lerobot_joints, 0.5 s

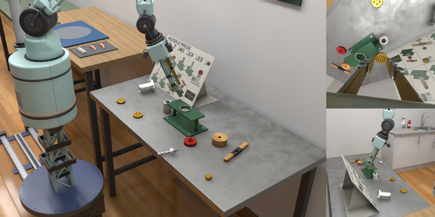R joints 41 40 138 -3 -22 2, 524 -424 170, 32 -25 -91, 64 77 1, 49. Torso joints 233. Camera -496 -1828 1030, 48 72 -50, 83 -56 -1
{"j1.pos": 41.2, "j2.pos": 40.2, "j3.pos": 138.0, "j4.pos": -3.0, "j5.pos": -22.1, "j6.pos": 1.9, "grip.pos": 28, "t1.pos": 232.5}

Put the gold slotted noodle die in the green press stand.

{"j1.pos": 48.5, "j2.pos": 43.6, "j3.pos": 129.4, "j4.pos": 0.1, "j5.pos": -15.7, "j6.pos": -0.3, "grip.pos": 16, "t1.pos": 232.5}
